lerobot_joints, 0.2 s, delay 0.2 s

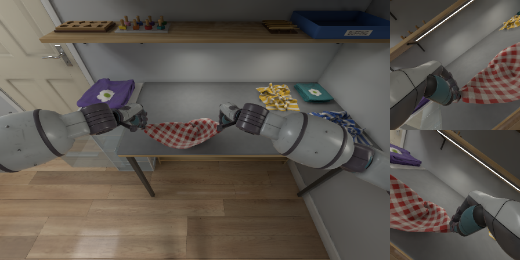R joints 64 51 -65 123 20 -69 63, 663 -135 964, 22 3 -97, 96 14 23, 0, tips 22 49 154, 30 60 154, 11 62 155. L joints 72 67 -75 123 27 -53 64, 658 251 965, 21 -4 -98, -97 15 -21, 0, tips 25 -57 152, 30 -75 153, 6 -65 155. Torso joints 523. Base. Head 0 49. Camera 162 0 1494, 66 0 -75, 0 -100 0
{"right_j1.pos": 64.1, "right_j2.pos": 51.4, "right_j3.pos": -64.7, "right_j4.pos": 123.5, "right_j5.pos": 20.5, "right_j6.pos": -69.0, "right_j7.pos": 62.8, "right_grip.pos": 0, "right_thumb_x.pos": 21.5, "right_thumb_y.pos": 49.2, "right_thumb_z.pos": 154.1, "right_index_x.pos": 29.8, "right_index_y.pos": 59.7, "right_index_z.pos": 153.9, "right_middle_x.pos": 10.8, "right_middle_y.pos": 61.9, "right_middle_z.pos": 155.1, "left_j1.pos": 72.4, "left_j2.pos": 67.0, "left_j3.pos": -74.5, "left_j4.pos": 123.1, "left_j5.pos": 27.1, "left_j6.pos": -53.5, "left_j7.pos": 63.9, "left_grip.pos": 0, "left_thumb_x.pos": 24.8, "left_thumb_y.pos": -56.6, "left_thumb_z.pos": 151.7, "left_index_x.pos": 30.3, "left_index_y.pos": -74.8, "left_index_z.pos": 153.0, "left_middle_x.pos": 6.0, "left_middle_y.pos": -65.1, "left_middle_z.pos": 154.6, "t1.pos": 522.7, "forward.pos": 0.0, "left.pos": 0.0, "turn_left.pos": 0.0, "pan.pos": 0.0, "tilt.pos": 48.8}

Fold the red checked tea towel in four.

{"right_j1.pos": 66.3, "right_j2.pos": 58.0, "right_j3.pos": -62.9, "right_j4.pos": 129.5, "right_j5.pos": 24.0, "right_j6.pos": -64.7, "right_j7.pos": 60.7, "right_grip.pos": 0, "right_thumb_x.pos": 26.8, "right_thumb_y.pos": 89.5, "right_thumb_z.pos": 134.5, "right_index_x.pos": 28.1, "right_index_y.pos": 36.5, "right_index_z.pos": 142.1, "right_middle_x.pos": 7.1, "right_middle_y.pos": 48.1, "right_middle_z.pos": 147.4, "left_j1.pos": 74.4, "left_j2.pos": 73.4, "left_j3.pos": -72.6, "left_j4.pos": 126.9, "left_j5.pos": 30.9, "left_j6.pos": -47.4, "left_j7.pos": 59.5, "left_grip.pos": 0, "left_thumb_x.pos": 26.3, "left_thumb_y.pos": -87.8, "left_thumb_z.pos": 135.0, "left_index_x.pos": 29.5, "left_index_y.pos": -56.6, "left_index_z.pos": 145.9, "left_middle_x.pos": 6.6, "left_middle_y.pos": -52.7, "left_middle_z.pos": 148.1, "t1.pos": 521.9, "forward.pos": 0.0, "left.pos": 0.0, "turn_left.pos": 0.0, "pan.pos": -0.2, "tilt.pos": 48.8}
